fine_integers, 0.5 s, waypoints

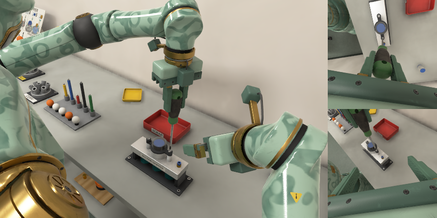R 418 -259 271, 29 69 -66, 92 -39 0, 110. L 444 -109 283, 0 0 -100, 98 -21 0, 32. Base. Camera 80 -455 614, 57 60 -57, 75 -66 5
41771,-25926,27070,-20968,-13794,-9460,10959,44378,-10950,28309,-24456,-19683,-51,3154,0,0,0

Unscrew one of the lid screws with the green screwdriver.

41779,-25896,27036,-20967,-13792,-9458,11000,44313,-10813,28356,-31158,-3899,-58,22,6,-21,0
